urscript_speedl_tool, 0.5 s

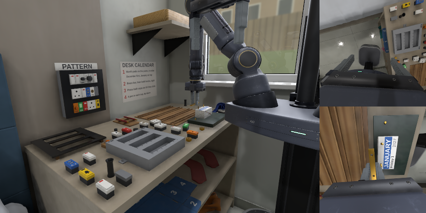R 204 208 1036, -1 100 1, 82 1 -57, 15. L 125 -54 419, 0 100 0, -54 0 84, 110. Base. Camera 1093, -1 21 98, 100 3 0

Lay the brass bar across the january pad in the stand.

speedl(in_tool([0.038, 0.048, 0.001, -0.01, 0.01, 0.10]), a=5) # right
rq_move(231) # right
speedl(in_tool([0.001, 0.000, 0.000, 0.00, 0.00, 0.00]), a=5) # left
rq_move(0) # left
set_base([0.000, 0.000, 0.000])
